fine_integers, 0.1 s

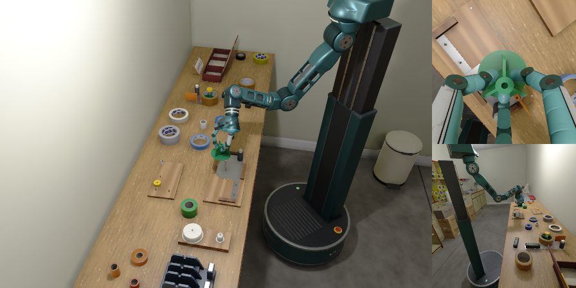R 607 -45 163, 34 3 -94, -23 -97 -11, 19, tips 0 -17 152, 16 9 152, -16 9 152. Base. Camera 1256 1050 1290, -37 -66 -66, -87 49 1
60670,-4495,16294,-30019,3768,-5157,1939,0,-1730,15225,1598,923,15198,-1579,912,15243,0,0,0

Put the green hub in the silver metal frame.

59214,-3708,15423,-30013,2673,-5092,484,0,-1059,14931,994,470,14897,-879,112,14843,2,0,-1
